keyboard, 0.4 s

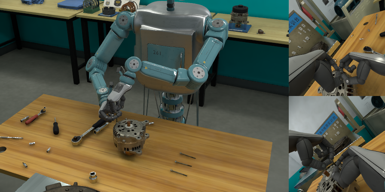R -122 799 1246, 77 7 -64, -64 0 -77, 0, tips 18 38 105, 19 52 107, 7 44 63. L -130 775 1251, 0 100 0, 62 0 79, 0, tips 18 -35 107, 19 -54 108, 6 -45 62. Base. Camera 958, -1 48 87, 100 1 0

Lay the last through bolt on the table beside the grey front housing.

L> z8 thumb 0 3 0 index -1 -7 0 middle 0 1 4
